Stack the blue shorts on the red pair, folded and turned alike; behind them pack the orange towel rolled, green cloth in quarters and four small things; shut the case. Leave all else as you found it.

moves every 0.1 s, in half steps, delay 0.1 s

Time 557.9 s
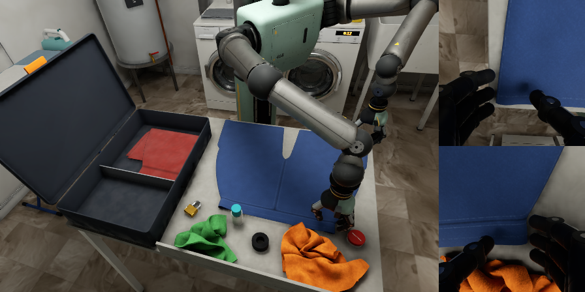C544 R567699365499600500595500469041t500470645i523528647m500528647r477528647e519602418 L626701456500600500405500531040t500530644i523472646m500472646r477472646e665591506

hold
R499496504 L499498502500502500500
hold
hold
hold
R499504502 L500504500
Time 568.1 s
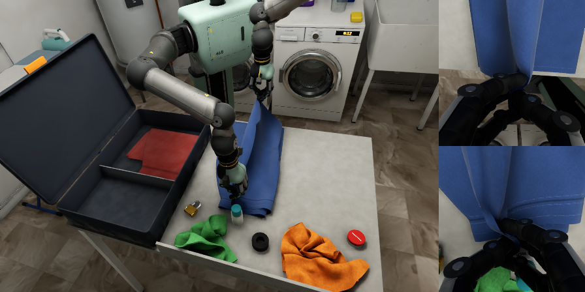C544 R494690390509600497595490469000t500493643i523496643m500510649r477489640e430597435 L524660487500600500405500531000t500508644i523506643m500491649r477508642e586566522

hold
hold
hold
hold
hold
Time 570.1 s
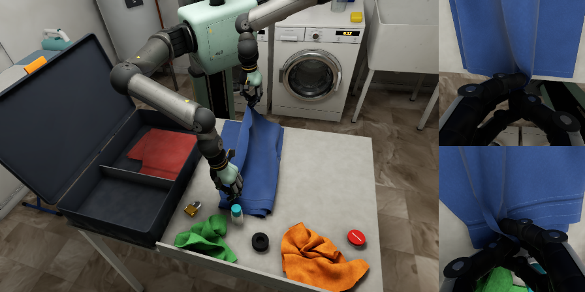C544 R491694390525597492592474470000t500493643i523496643m500510649r477489640e415601437 L514671490505600499405506531000t500508644i523506643m500491649r477508642e576574510

R493510506496500485500 L469536516497500495500
R493510504496500483500 L471538514499500494500
R493510504494500483500t500520488 L472538513499500494500
R493510506494500485500 L474538513497500495500
R495510505494500485500 L474540513497500495500
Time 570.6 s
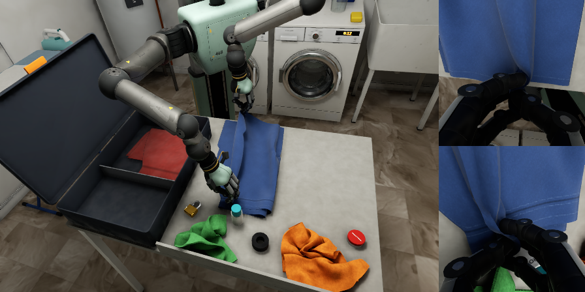C544 R489697391539591487587459471000t500494643i523496643m500510649r477489640e403607440 L505681494511599497406511531000t500508644i523506642m500491649r477508642e564579502

R495512505496500485500 L474540513497500497500
R495512503496500485500 L476540512499500496500
R493512506494500485500 L478540510499502494500
R495512505494500485500 L478540512497502495500
R495512505496500485500 L478542512497500495500
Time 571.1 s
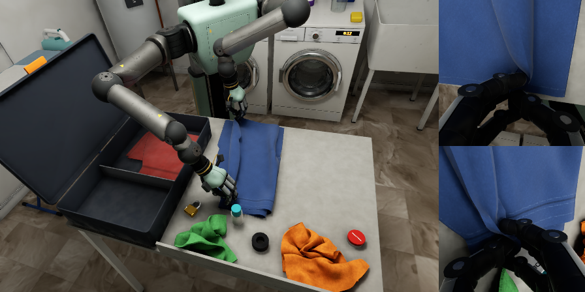C544 R488700391551585483580447474000t500494643i523496643m500510649r477489640e394611444 L499692496516599495406516531000t500508644i523506642m500491649r477508642e551586496

R497512503496500485500 L480544511499500494500
R497512503494500485500 L482542509499500494500e460540488
L487528507e477532491
R499502502499500496500 L495510505e493518496
Le500502500
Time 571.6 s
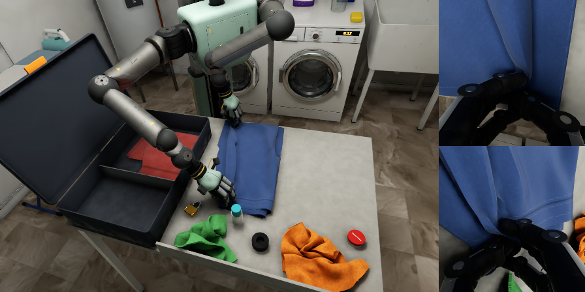C544 R487704392561577480573436476000t500494643i523495643m500510650r477489640e388615448 L493703498521598494407522530000t500508644i523506643m500490649r477508642e540595493

hold
hold
hold
hold
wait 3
R500496502499500502500t500516491i500498499m500480491r500503502 L499500502500500502500t500481489i500501499m500519491r500500499
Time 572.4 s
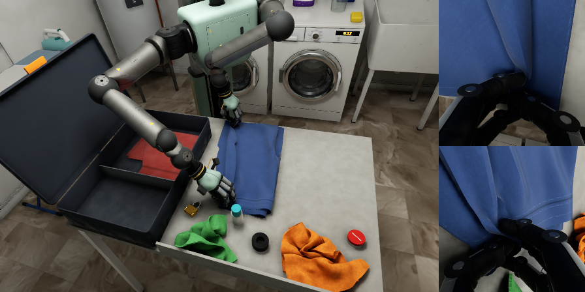C544 R487704392561577480573436476000t500494643i523495643m500510650r477489640e388616448 L493703498520598493407521530000t500508644i523506643m500490649r477508642e540595493

R499494502t500501498i500512502m500495495r500517505 L499500502501500504500t500496496i500487502m500504495r500486503e502492501
R499494502501500504500t500483502i500523504m500512498r500526506 L499500504501500504500t500515501i500473504m500488498r500470505e501478504
R499494502t500476503i500528504m500512498r500531505 L501498504501500504500t500522502i500469504m500484498r500467505e501482504
R499494504501500504500t500474503i500523502m500518498r500527503 L500498502501500504500t500525502i500476502m500481499r500472502e507492502
R499494504501500504500t500481501i500515500m500511499r500520501 L499498502501500504500t500516501m500489500r500487500
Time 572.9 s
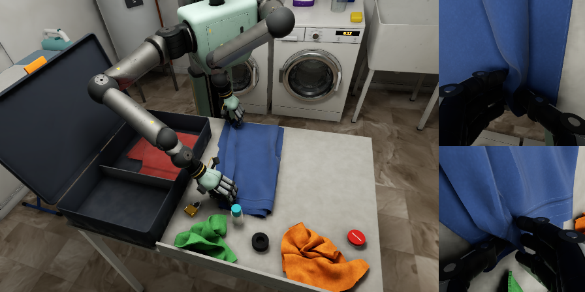C544 R486703392559578480574438476021t500481644i523518647m500520647r477515646e388615448 L493703498518598495407518531023t500520645i523480647m500480647r477480647e540592494

R497496505501500504500t500484500r500510500 L499498502501500504500t500507500i500495500
R495498503501500504500t500486501i500503500 L499498502501500506500t500501500
R495498503501500504500t500487501
R495498503503500503500 L499498502501500504500
R495500505503500503500 L499498502501500506500
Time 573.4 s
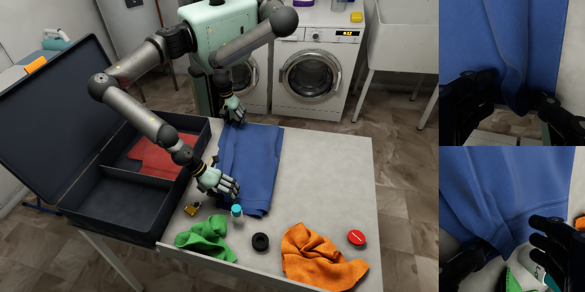C544 R486701392557580481576440475042t500469644i523528647m500528646r477528646e388614447 L493703498514599496406515531041t500530645i523472647m500472647r477472647e543592494

R495500505501500504500t500492502 L499498502
R499500504501500504500t500493502
Rt500494502
Rt500495502
Rt500496502
R499502504500500502500t500496502 L500500502500500502500
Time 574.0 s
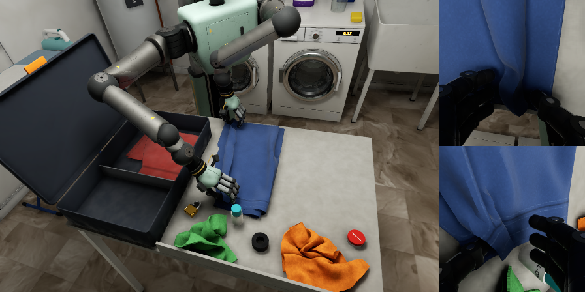C544 R485701392555581482577442474043t500467645i523528647m500528646r477528646e389613447 L492703498512599496406512531040t500530645i523472647m500472647r477472647e545592494

R499502504502500510500t500497501 L502500501501500504500
R501502504505500519500 L504498501502500508500
R503500503508500525500t500497501 L506498500502500510500
R503498505508500525500 L507498502502500510500
R501496506506500523500t500499500e552474476 L505498503502500508500
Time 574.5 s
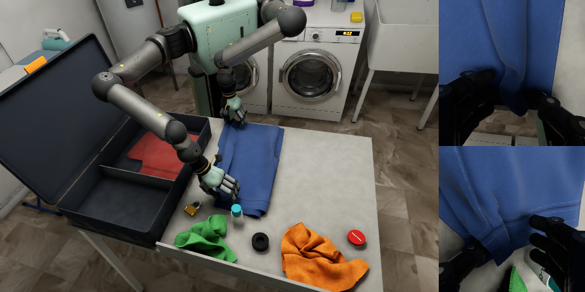C544 R485701392543589486584454472044t500466646i523528647m500528646r477528646e395611444 L493703498506600498405506531040t500530645i523472647m500472647r477472647e550593494

R499496504506500525500t500501500 L502498501502500508500
R500494502508500525500t500503499 L500500502502500508500
R501496504508500525500t500504499 L500502502502500510500
R499496504506500523500 L502500501502500510500
R499498504506500523500 L503498503502500510500
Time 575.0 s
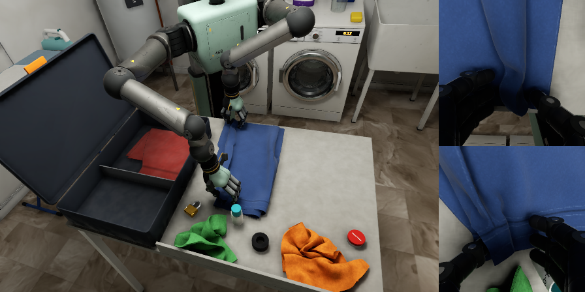C544 R485701393523597493592476469042t500469646i523528647m500528646r477528646e409605438 L493703498498600500405498531040t500530645i523472647m500472647r477472647e557594495

R497496505506500525500 L499498504502500510500
R493498506508500525500 L495498505502500510500
R490500509508500525500 L489498507505500511500
R486502510506500523500 L485498506505500513500
R484500510506500523500 L483498506503500514500
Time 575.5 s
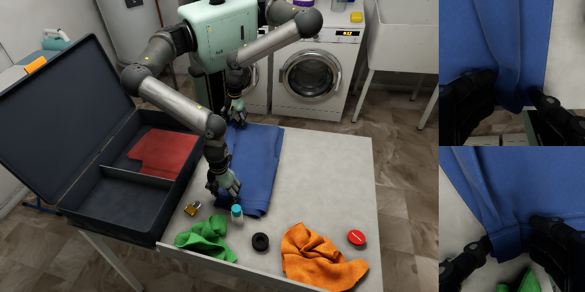C544 R482702395501600500595499469041t500470645i523528647m500528646r477528646e424602435 L491703499488599504406488531040t500530645i523472647m500472647r477472647e564596497

R480502511506500523500 L482498509503500512500
R481502513507500519500 L480498511502500508500
R479500514503500514500 L478498510501500506500
R477498514502500508500 L478500510
R476498512501500504500 L478500510500500502500
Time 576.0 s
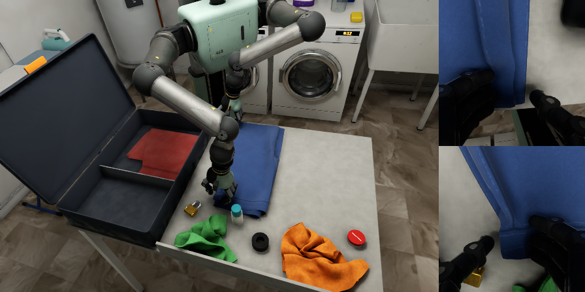C544 R477702397485599505594516469041t500470645i523528647m500528646r477528646e434602434 L486703500480598506407479531041t500530645i523472647m500472647r477472647e567600497

R476498512501500504500 L478500512
R476498512501500504500 L480500511500500502500
R476498512501500504500 L480500511
R478498510 L480500511
R487498507500500502500 L487500507
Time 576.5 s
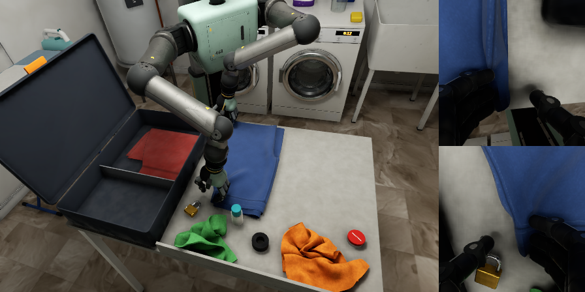C544 R470702400482598506593519469041t500470645i523528647m500529646r477528646e430601434 L480703503479598507407478530041t500530645i523471647m500472647r477472647e562601495

hold
L500498502i500501500
hold
hold
R499498502
R499492502e502492501 L501494504
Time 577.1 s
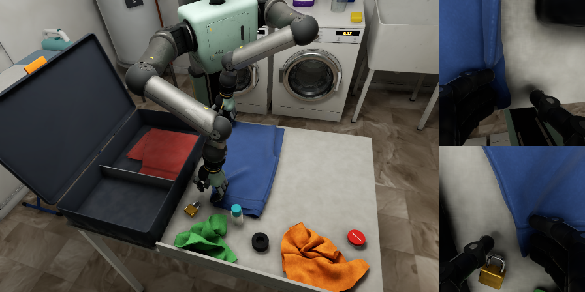C544 R469702400481598506593520469041t500470645i523528647m500529646r477528646e429601434 L479703503479598507407478531041t500530645i523471647m500472647r477472647e561601495

R501460504499500494500e496460507 L504464501i500502499
R506426507498500490500e474446513 L510430499499500496500
R514410513495500489500e471450514 L520418499497500495500i500501500
R520412520495500489500e480442518 L531420494496500493500
R531420525498500490500e490448517 L547428490498500492500i500499501
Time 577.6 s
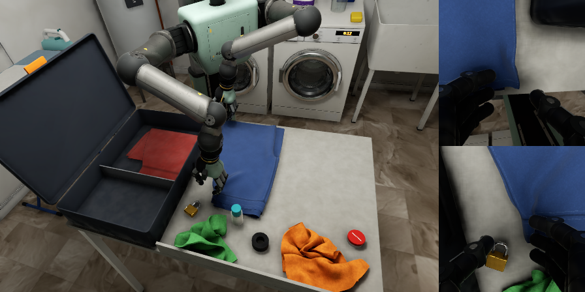C544 R470690401487599504594514469041t500470645i523528647m500529646r477528646e423591437 L481691503481598506407480531041t500530645i523473646m500472647r477472647e563592497

R540426529498500490500e495460514 L557432487499500494500i500499500
R548436533498500490500e502460514 L564440485499500494500
R551446536498500490500e508460514 L568448484498500492500
R553456538498502492500 L577458484498502492500
R555470537498504492500 L579468488499504494500
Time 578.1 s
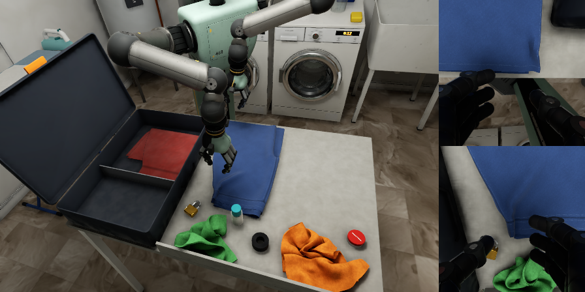C544 R481671409496600501595504469041t500470645i523528647m500529646r477528646e421578442 L497674498488599503406487531041t500530645i523472647m500472647r477472647e575579507

R559480536499506494500 L585476486499506494500
R563484535500508498500 L588480488499508494500
R562486533500508500500 L589484492499508494500
R562488533500510500500e559480505 L589484494499508496500
R559490530500510500500e559472512 L586486496499508496500
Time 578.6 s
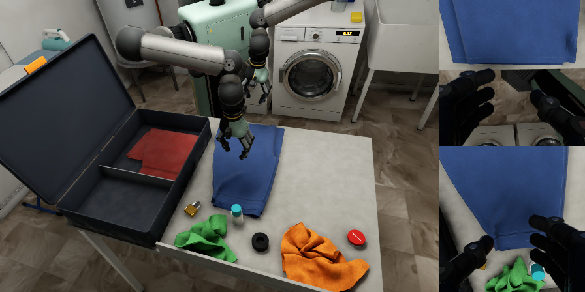C544 R497666418500600500593500463041t500470645i523528647m500529646r477528646e430576441 L520667494492600502407492537041t500530645i523472646m500472647r477472647e591574520

R559490528500508500500e558482510 L586488496499510496500e542488557
R561492528500508500500e557496506 L588490498499508496500e531472564
R560492526500508498500e557502504 L588490498499508496500e528476561
R560494526500508498500e557502504 L588490498499508496500e531492556
R560496524500508500500 L589492500499508496500e529500550
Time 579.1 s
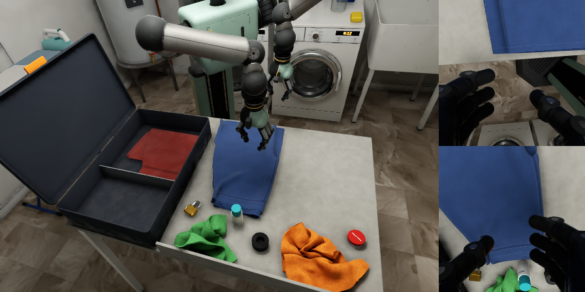C544 R514664425500600500590500456041t500470645i523528647m500529646r477528646e445572444 L544664493495600502410495544041t500530645i523472646m500472647r477472647e602570537

R559496522500506500500 L589494502499506496500e520486553
R559496522500506498500 L589496502497508497500e515486552
R557498522500508498500 L585496503497508497500
R553498521500506500500 L581498502499506494500
R534498512500504500500 L552498501499504496500
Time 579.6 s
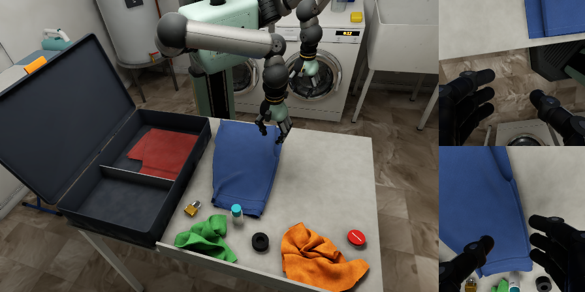C544 R530663431500600500586500450041t500470645i523528647m500529646r477528646e459573446 L569663492498600500414498550041t500530645i523472646m500472647r477472647e609568552

R509498504
hold
hold
L496498501
hold
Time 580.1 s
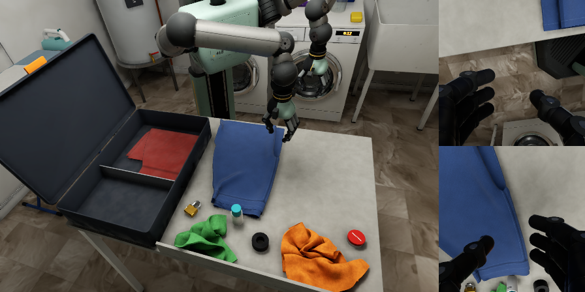C544 R535663432500600500585500448041t500470645i523528647m500529646r477528646e464573448 L575663492500600500415500552041t500530645i523472646m500472647r477472647e610569555

B499500498
B499503492
B498506483
B498509473
B497512464
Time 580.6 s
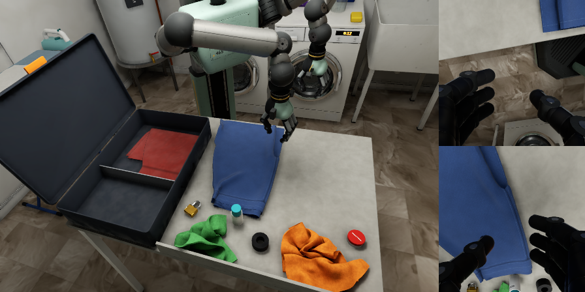C544 R532663432500600500584500446041t500470645i523528647m500529646r477528646e462573449 L574663491500600500416500554041t500530645i523472646m500472647r477472647e611569552

B496515456
B495518448
R499498502 B495520440
B495522435
B495524430
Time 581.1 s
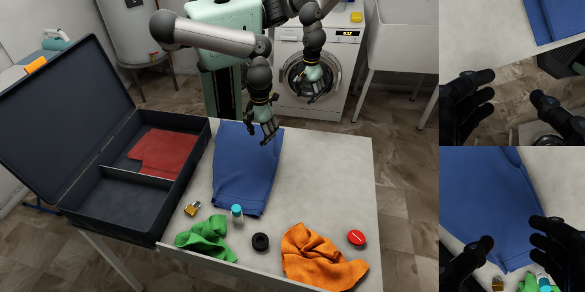C544 R515663430500600500573500432041t500470645i523528647m500529646r477528646e448573460 L566663481500600500427500568041t500530645i523472646m500472647r477472647e613569535

B494526425
B494527420
B494527420
B494528417
B494528420
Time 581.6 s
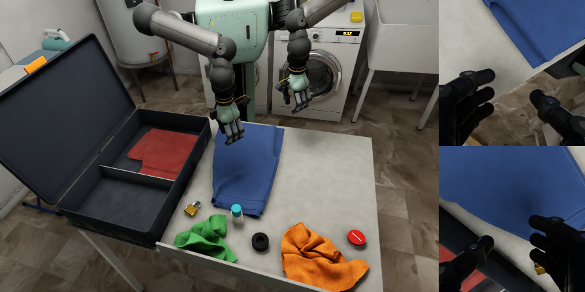C544 R486663434500600500551500414041t500470645i523528647m500529646r477528646e431573481 L550663468500600500449500586041t500530645i523472646m500472647r477472647e611569507

B494527420
B494526421
B494526424
B495524430
B495523434
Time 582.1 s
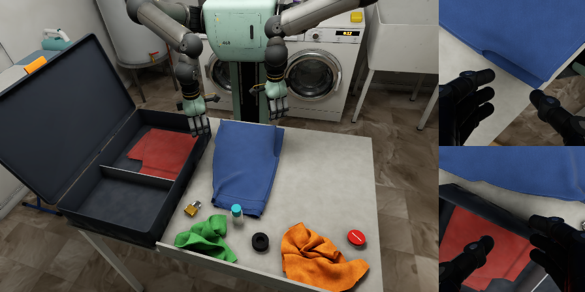C544 R459663447500600500524500403041t500470645i523528647m500529646r477528646e420573508 L531663461500600500476500597041t500530645i523472646m500472647r477472647e599569480

B495520441
B495517448
B496515453
B497513463
B498510472
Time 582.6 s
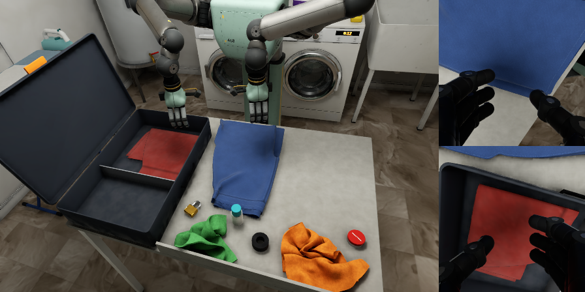C544 R443663461500600500502500400041t500470645i523528647m500529646r477528646e417573529 L515663459500600500498500600041t500530645i523472646m500472647r477472647e586569463

B498506481
B499503491
hold
hold
R502498501 L500498502500498500500
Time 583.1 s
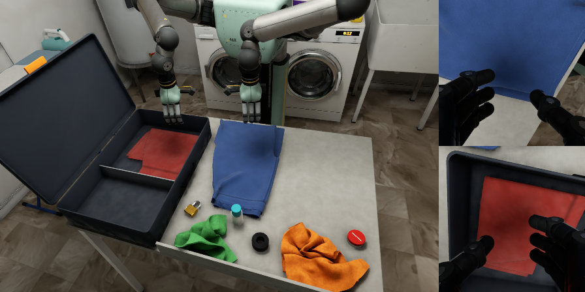C544 R438663465500600500496500400041t500470645i523528647m500529646r477528646e418573535 L511663459500600500504500600041t500530645i523472646m500472647r477472647e582569458

R518498497500502500500t500496500i500504500m500503500r500504500e514494492 L504500499500484500500t500503500i500496500m500496500r500496500
R534500495500504500500i500505500m500504500r500505500e528488487 L509504496500470500500t500504500i500495500m500495500r500495500
R540500494t500496500m500504500r500504500e529492484 L511506495500464500500t500504500r500496500
R541498491500504500500 L511504495500464500500
R539498492 L509504496498464500500
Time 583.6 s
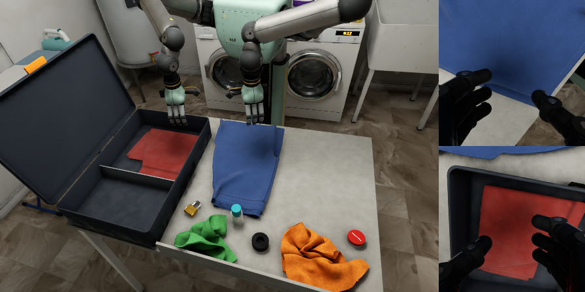C544 R444663464500600501494501400047t500467645i523532647m500532646r477532646e422571533 L512664458500600501486499599047t500533645i523468646m500468647r477468647e584570458

R538502494498504500500 L509506496498464500500
R536502495498504500500 L509506496500464498500
R536502495500504500500 L509506496500464498500
R536502495500504500500 L509506496500464500500
R534502495500504500500 L509508496500464500500
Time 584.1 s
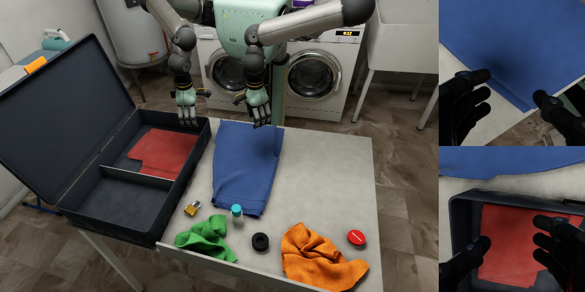C544 R455664461500600500491500400049t500466645i523533647m500533646r477533646e427573528 L515666455500600500454500589049t500534645i523467646m500467647r477467647e586573457

R530502496500504498500 L509508494498464500500
R528502497500504498500 L507508494498464500500e501506498
R528502497498504500500 L507508496500464500500e501506498
R526502497498504500500 L509508496500464500500e503508497
R524504498500504500500 L509510496500464500500
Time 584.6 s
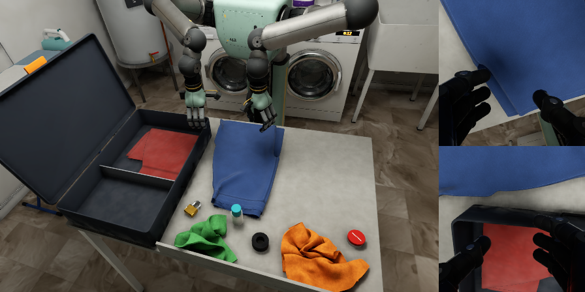C544 R463665459500600500487500401049t500466645i523533647m500533646r477533646e432574525 L518669453500600500426500568049t500534645i523467646m500467647r477467647e588576456

R522504498500504500500 L509510496498464500500
R520504499500504500500 L507510496498464499500
R518504499 L507510496500464498500
R517506502500504498500 L507508496500464500500
R515506502 L509510496500464500500
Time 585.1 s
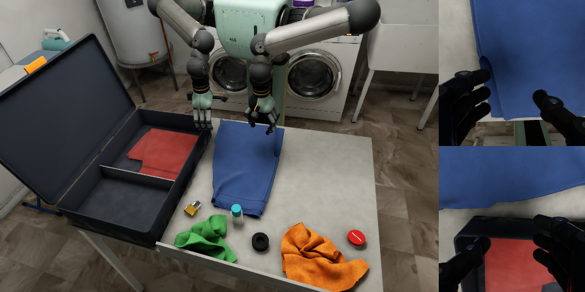C544 R469666458500600500483500401049t500466645i523533647m500533646r477533646e435576522 L520672451500600500408500539049t500534645i523467646m500467647r477467647e590578455

R513506501498502500500 L509510496500466498500
R513508501498504500500e513502495 L509510496500464498500
R513510503498504500500 L507510494500464500500e502504500
R514510505 L509510494500464500500e502504500
R513512503498502500500 L509510494500464498500
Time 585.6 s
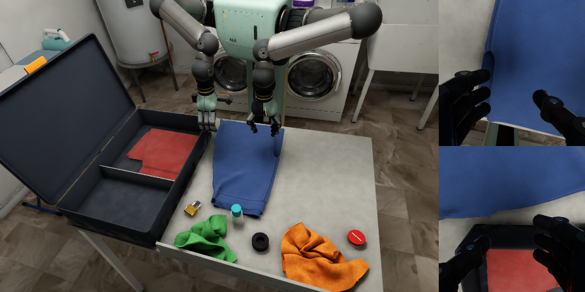C544 R473669457500600499480499402049t500466645i523533647m500533646r477533646e437577521 L523675449501600501400501506049t500534645i523467646m500467647r477467647e592581455

R511516503498504500500 L509512494500464498500
R511518503 L508512492500464500500
R511520503500502500500 L509512494500464500500
R511520503498504500500 L509512494500464498500
R509522502 L509514494500464498500
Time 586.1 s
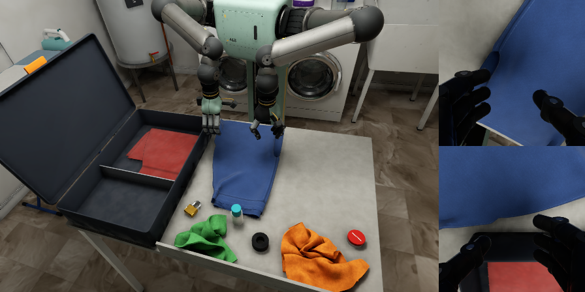C544 R477674457499600499478499403049t500466645i523533647m500533646r477533646e439580519 L525679446501600501404501472049t500534645i523467646m500467647r477467647e594584454

R507524502498502500500 L507516494500464500500
R507526504500504500500 L507516494500464500500
R507526504 L507516494500464498500
R507528504498502499500 L507518496500466498500
R507530502498504499500 L505520497500466500500e497510497
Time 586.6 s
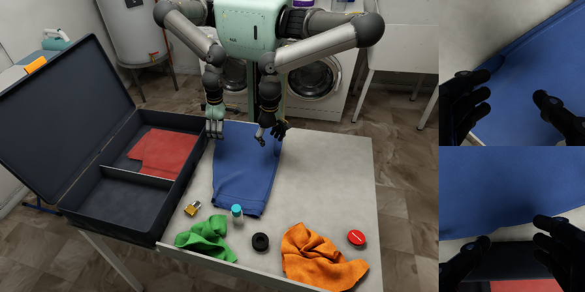C544 R479681457499600498474498403049t500466645i523533647m500533646r477533646e439584517 L527684444501600502419502441049t500534645i523467646m500467647r477467647e595588453

R505532503498504500500 L505522497500464500500
R505532503 L503524497500462498500
R503534503498502500500 L504526499500462498500
R501536504498504500500 L502528501500464500500
R499538504 L500532502500464500500
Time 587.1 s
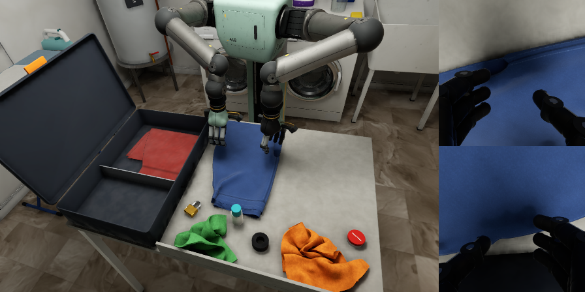C544 R481690457499600497472497404049t500466645i523533647m500533646r477533646e439590515 L529691442502600503444503417049t500534645i523467646m500467647r477467647e595592452

R501548504 L500544502500464498500
R500556502e501552489 L499554502500466498500
R500546502 L499544502500480500500
R499528502 L500526502
R501516504 L501516504
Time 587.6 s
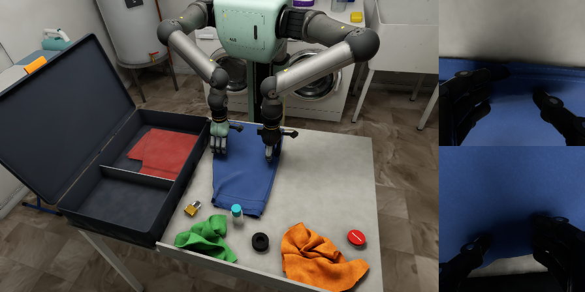C544 R481703457499600497471496404049t500466645i523533647m500533646r477533646e439600513 L529702442501600504470504405049t500534645i523467646m500467647r477467647e593598450

R499510504 L501512504
R499510504 L499510502
R499510502 L499506502
L499504502t500501500
Rt500498500
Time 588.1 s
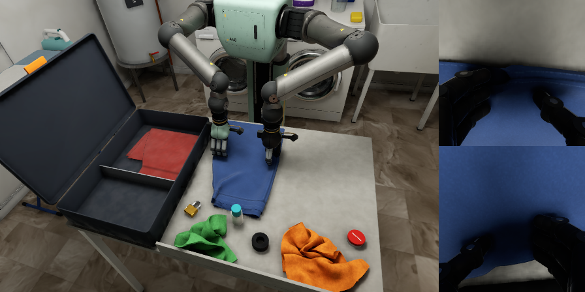C544 R481705457499600497471496404049t500466645i523533647m500533646r477533646e440602513 L529706442501600503470504405049t500534645i523467646m500467647r477467647e593600450

hold
hold
Rt500503500i500497500m500497500r500497500 Lt500497500i500503500m500504500r500504500
Rt500504500i500495500m500495500r500495500 Lt500496500i500505500m500505500r500505500
Rt500504501 Lm500505500
Ri500495500m500495500r500495500 Lt500496500i500505500m500505500r500505500
